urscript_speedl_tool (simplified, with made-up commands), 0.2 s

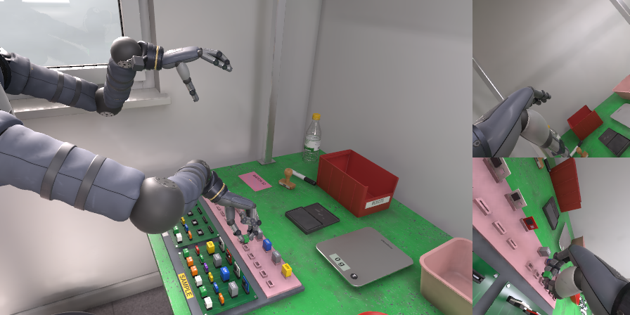R 46 609 707, 23 84 -49, 91 -1 42, 8, tips 15 35 124, 24 59 125, 6 58 125, -10 40 58, -21 41 53. L -58 230 867, 66 74 13, -73 67 -15, 96, tips 15 12 123, 21 -106 124, 4 -106 125, -13 -107 122, -28 -104 102. Base. Camera 1421, 1 46 89, 100 -3 0

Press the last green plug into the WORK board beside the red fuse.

right: speedl(in_tool([0.058, -0.063, -0.094, 0.00, 0.00, 0.00]), a=5)
right: rq_move(255)
right: set_thumb([0.000, 0.000, 0.000])
right: set_index([0.000, 0.000, 0.000])
right: set_middle([0.000, 0.000, 0.000])
right: set_ring([0.000, 0.000, 0.000])
right: set_little([0.000, 0.000, 0.000])
left: speedl(in_tool([0.000, 0.000, 0.000, 0.00, 0.00, 0.00]), a=5)
left: rq_move(0)
left: set_thumb([0.000, 0.000, 0.000])
left: set_index([0.000, 0.000, 0.000])
left: set_middle([0.000, 0.000, 0.000])
left: set_ring([0.000, 0.000, 0.000])
left: set_little([0.000, 0.000, 0.000])
set_base([0.000, 0.000, 0.00])
